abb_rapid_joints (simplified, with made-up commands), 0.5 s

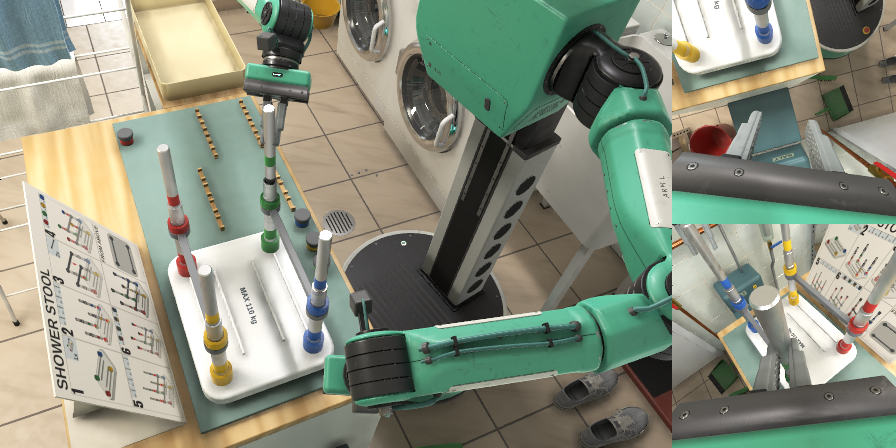R joints 66 46 -65 129 -124 61 -148, 541 -61 1190, 51 58 -63, 75 -66 0, 10. L joints 85 52 -89 77 106 -91 -101, 641 363 1099, -19 -26 -95, -81 58 0, 50. Torso joints 778. Base. Camera 921 592 1906, -41 -48 -78, -82 56 8
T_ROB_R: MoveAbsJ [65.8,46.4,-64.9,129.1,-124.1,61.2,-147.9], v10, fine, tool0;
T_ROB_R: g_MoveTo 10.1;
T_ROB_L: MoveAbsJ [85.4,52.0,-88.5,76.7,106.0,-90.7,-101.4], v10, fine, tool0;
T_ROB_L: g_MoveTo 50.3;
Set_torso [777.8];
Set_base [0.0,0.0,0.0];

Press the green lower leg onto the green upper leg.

T_ROB_R: MoveAbsJ [64.0,47.8,-64.0,130.2,-126.2,58.0,-147.5], v20, fine, tool0;
T_ROB_R: g_MoveTo 0.0;
